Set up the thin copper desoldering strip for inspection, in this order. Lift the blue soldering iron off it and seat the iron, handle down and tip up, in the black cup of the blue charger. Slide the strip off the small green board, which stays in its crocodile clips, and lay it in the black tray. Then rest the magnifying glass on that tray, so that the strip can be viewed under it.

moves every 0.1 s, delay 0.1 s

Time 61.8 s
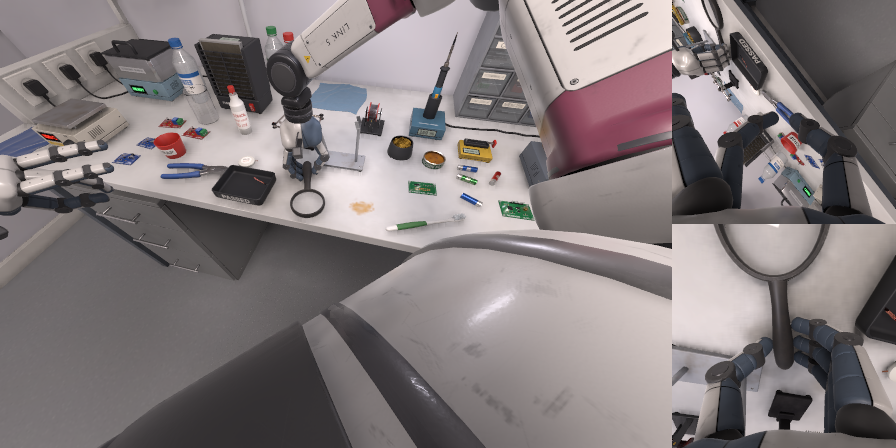C555 R482601365500600500400500491023t500478645i523516646m500518647r477517647e543502338 L390578322553567552428568486012t500515645i523398629m500486647r477398629e372511218

Rt500504499i500499500m500498500r500498500
Rt500514495i500496498m500493498r500495498
R500499500t500522491i500492496m500489496r500490496
R500491500t500524490i500489496m500488496r500487496
R500481500t500522491r500488496
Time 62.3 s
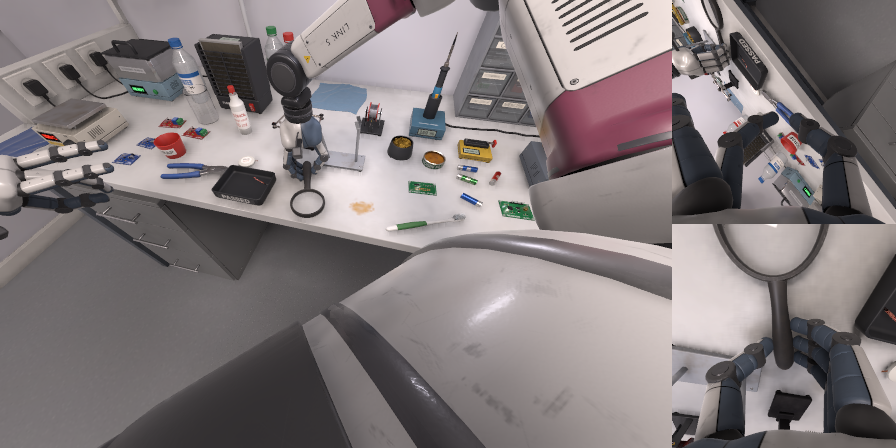C555 R482601365500600500400500491019t500480644i523515646m500517646r477517646e544501337 L390578322553567552428568486012t500515645i523398629m500486647r477398629e372511218

R499472498500498500500i500489496
R497470497500494500500
R493479495500486500500r500487495
R489491493499479500500
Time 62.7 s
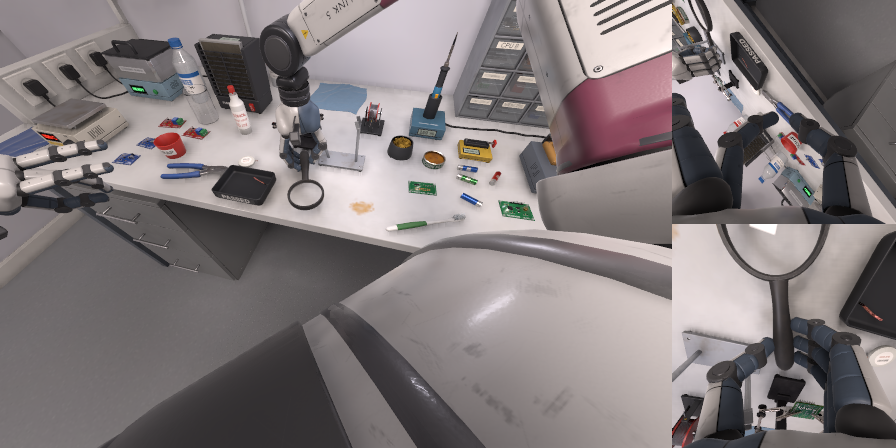C555 R481590365500600501401500484019t500481644i523516646m500517646r477517646e546496335 L390577322553567552428568486012t500515645i523398629m500486647r477398629e372511218

R487497491499476500500
R486498490500475500500
R485499489500475500500
R484499489500475500500
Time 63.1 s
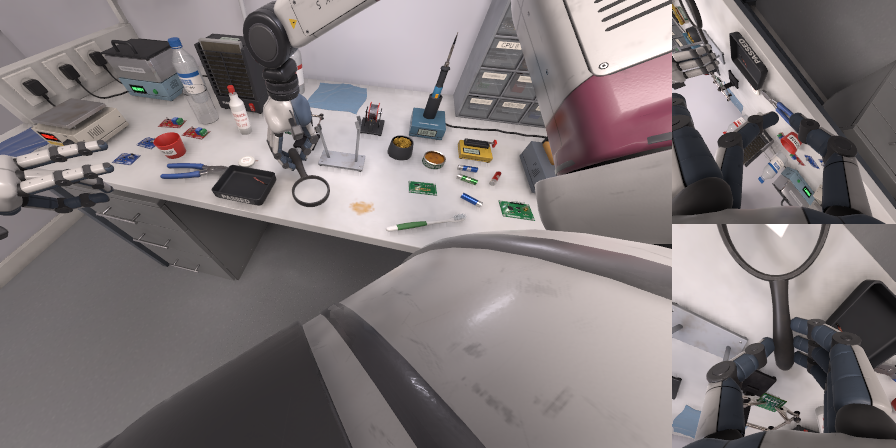C555 R475588360500600501413500450019t500481644i523516646m500517646r477517646e543498336 L390578322553567552428568486012t500515645i523398629m500486647r477398629e372511218

R484500489499475500500
R484500488499475500500
R484500488500475500500
R483499488500475500500
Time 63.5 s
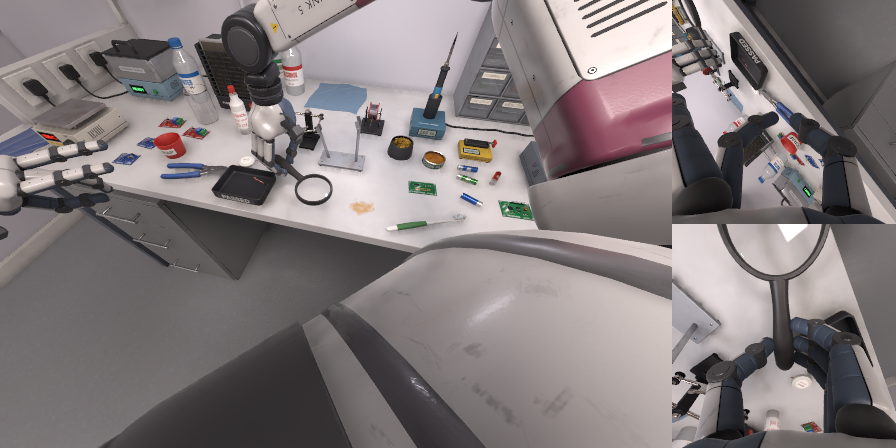C555 R468588355500600500438500422019t500481644i523516646m500517646r477517646e539500336 L390578322553567552428568486012t500515645i523398629m500486647r477398629e372511218

R483500488500475500500
R483501488500475500500
R483500488500475500500
R483500487500475500500
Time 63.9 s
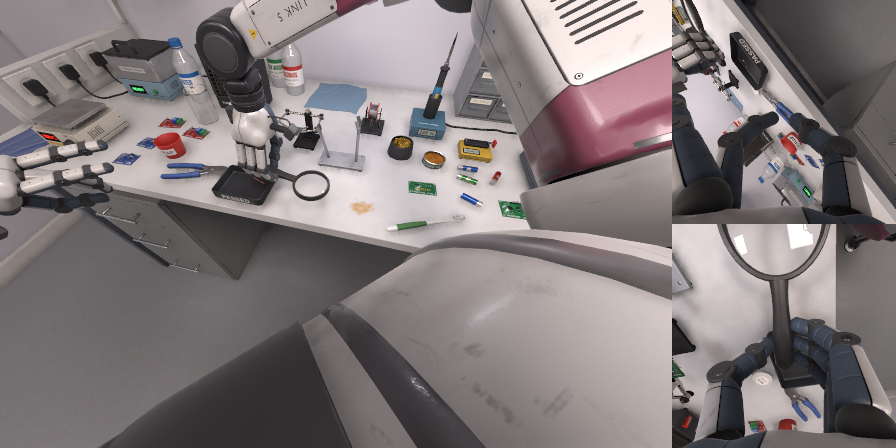C555 R461588350500600500471500404019t500481644i523516646m500517646r477517646e533502336 L390578322553567552428568486012t500515645i523398629m500486647r477398629e372511218

R482501487500475500500
R483501488500475500500
R483501488500475499500
R484501488500476500500
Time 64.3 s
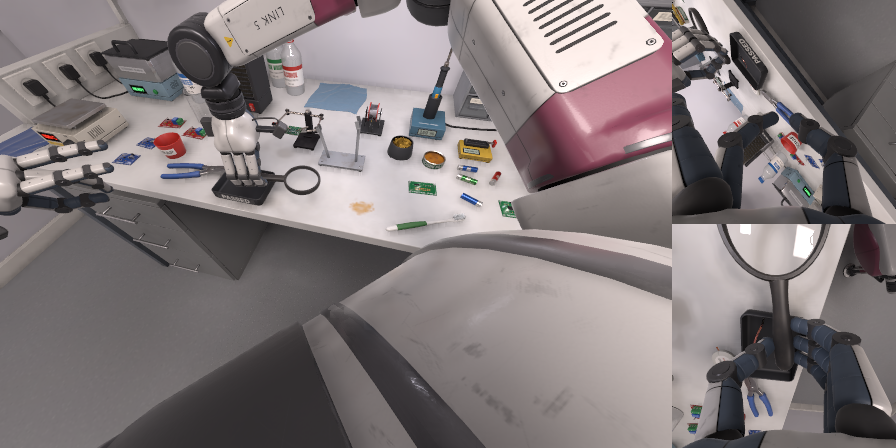C555 R453588345500600500509500400019t500481644i523516646m500517646r477517646e527505335 L390578322553567552428568486012t500515645i523398629m500486647r477398629e372511218

R484501488500475500500
R484501489500475500500
R484501490500475500500t500520491i500488495m500487495r500488496
R485502489500476500500
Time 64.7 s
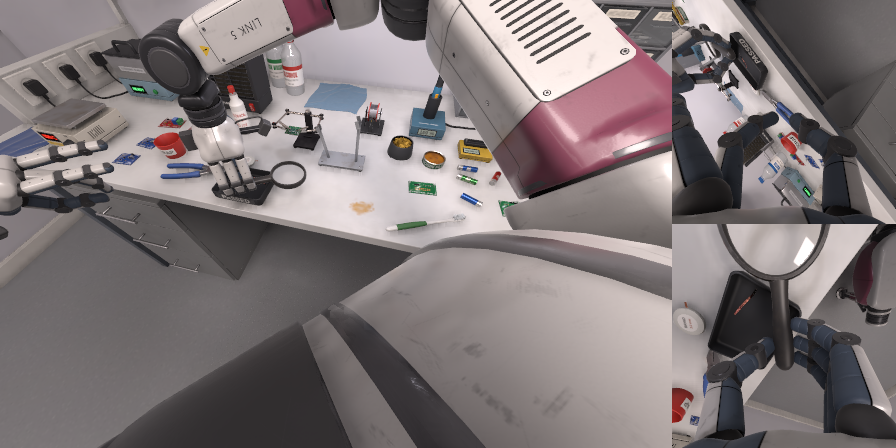C555 R446589340500600500545500411019t500481644i523516646m500517646r477517646e521508334 L390578322553567552428568486012t500515645i523398629m500486647r477398629e372511218

R487502490501477500500
R489501492501479500500
R490501493500482500500
R491501494500484500500
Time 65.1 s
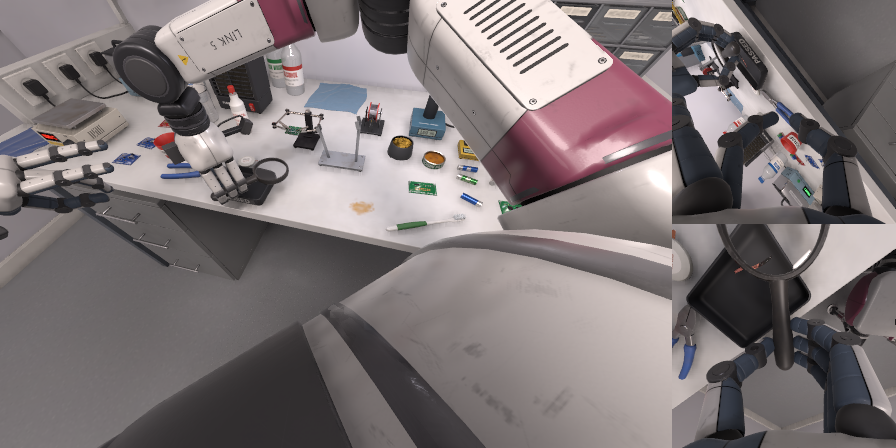C555 R441590336500600500572500430019t500481644i523516646m500517646r477517646e517511333 L390578322553567552428568486012t500515645i523398629m500486647r477398629e372511218

R493500495500487500500
R495500496500490500500
hold
R499500500501498500500
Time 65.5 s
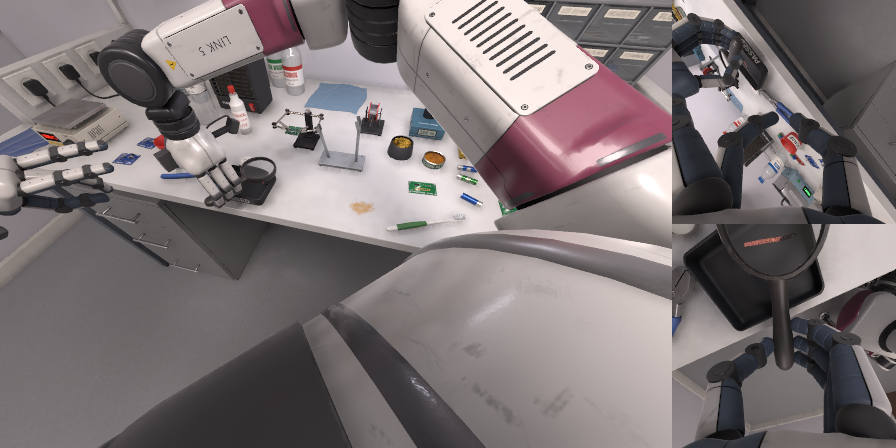C555 R438590334500600500583500444019t500481644i523516646m500517646r477517646e515512332 L390578322553567552428568486012t500515645i523398629m500486647r477398629e372511218

R500500500
hold
hold
R499503500501500499500
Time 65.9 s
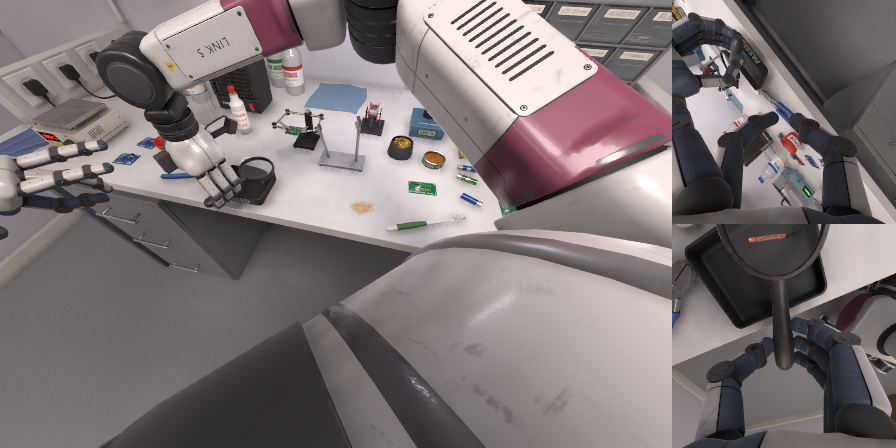C555 R438590334500600501583501445019t500481644i523516646m500517646r477517646e515512332 L390578322553567552428568486012t500515645i523398629m500486647r477398629e372511218

R498507500501499499500
R498508500501499499500
R499507500
R500506500501500499500
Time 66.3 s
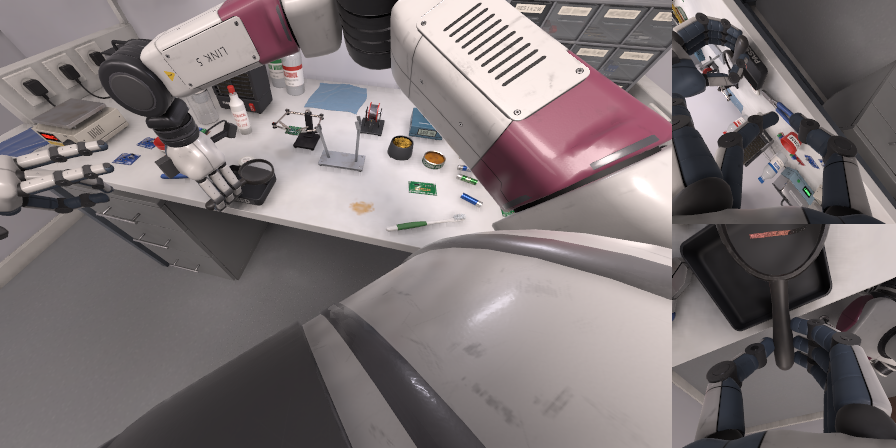C555 R437593334501600502584500446019t500481644i523516646m500517646r477517646e513514331 L390578322553567552428568486012t500515645i523398629m500486647r477398629e372511218

R500506500
hold
hold
hold
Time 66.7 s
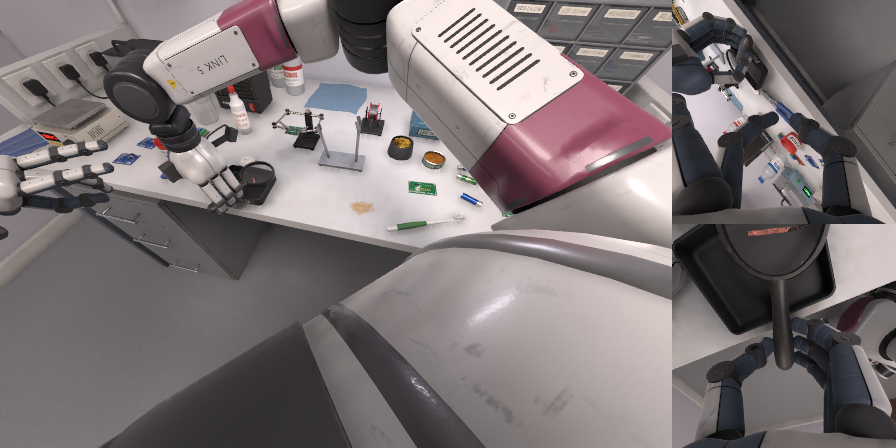C555 R437595334502600502584500446019t500481644i523516646m500517646r477517646e513514331 L390578322553567552428568486012t500515645i523398629m500486647r477398629e372511218

Rt500515495i500490497m500490497r500491497
R500500500t500505498i500497499m500497499r500497499
Rt500499500i500501500m500501500r500501500
Rt500498500i500502500m500502500r500502500
Rt500497500i500504500m500503500r500503500
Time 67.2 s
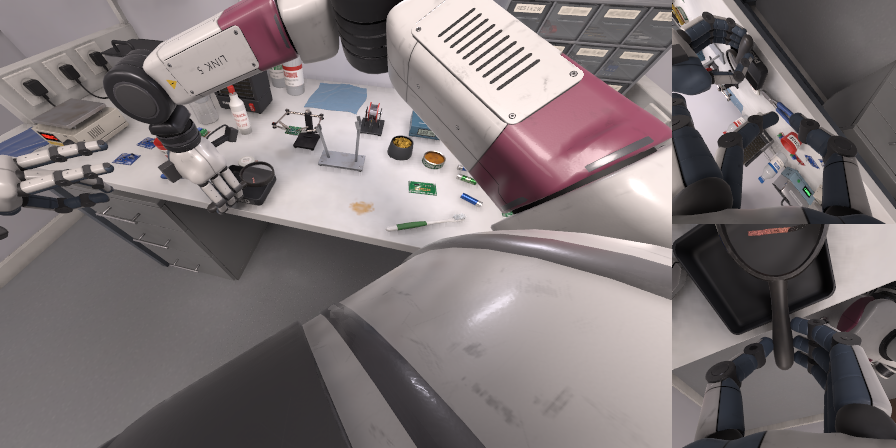C555 R437595334502600502584500446023t500478645i523517647m500519647r477518647e513514331 L390578322553567552428568486012t500515645i523398629m500486647r477398629e372511218

Rt500497500i500504500m500504500r500504500
Rt500489500i500512500m500511500r500512500
Rt500491500i500511500
Rr500508500
